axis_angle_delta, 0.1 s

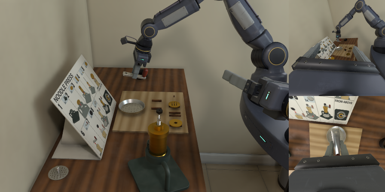R 596 -353 200, 28 -9 -96, 0 -100 9, 21. L 391 255 458, 27 -96 -7, -92 -24 -31, 110. Base. Camera 689 776 731, -11 -86 -50, -99 12 0

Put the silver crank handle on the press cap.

right position: -0.5 5.3 2.9; rotation: 0.63 0.35 0.69 2.9; gripper: 1.0
left position: 0.0 0.0 0.0
base: 0.0 0.0 0.0
